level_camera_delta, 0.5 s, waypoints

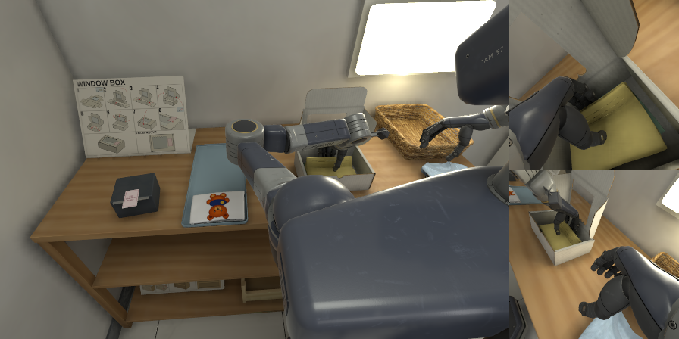R 538 459 613, -31 94 -15, -62 -8 78, 60, tips 15 9 125, 21 84 125, 5 84 126, -13 85 122, -28 87 109. L 269 566 697, 0 100 2, 6 2 -100, 49, tips 12 -14 124, 22 -77 126, 4 -77 126, -12 -81 121, -28 -70 110. Base. Camera 1400, -1 65 76, 100 2 0

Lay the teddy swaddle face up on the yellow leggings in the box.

R499500500500500500501t500500500i500500500r500500500 L496446467500500500499t500500500i499500499m500500499r500500500l500501500 B500500500
